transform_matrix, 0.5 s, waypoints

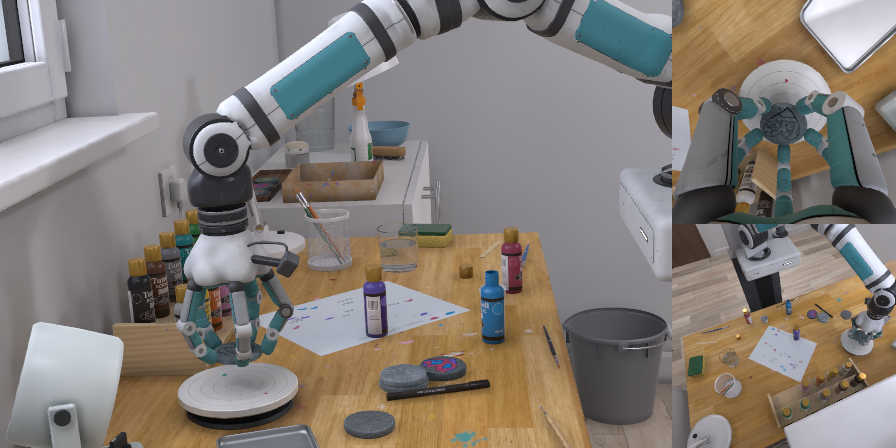R 678 270 832, -1 -1 -100, 99 11 -1, 56, tips 0 -37 146, 34 -11 145, 20 28 145, -21 29 145, -34 -11 145. Camera 376 1409 1268, 14 -96 -24, -99 -13 -6
matrix: -0.111 0.994 -0.006 0.678 0.994 0.111 -0.006 0.270 -0.005 -0.007 -1.000 0.832; gripper: 0.056; thumb: 0.000 -0.037 0.146; index: 0.034 -0.011 0.145; middle: 0.020 0.028 0.145; ring: -0.021 0.029 0.145; little: -0.034 -0.011 0.145

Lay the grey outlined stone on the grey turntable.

matrix: -0.105 0.994 0.003 0.679 0.994 0.105 0.002 0.271 0.002 0.003 -1.000 0.828; gripper: 0.041; thumb: 0.000 -0.034 0.144; index: 0.028 -0.009 0.143; middle: 0.017 0.023 0.143; ring: -0.017 0.024 0.143; little: -0.028 -0.009 0.144
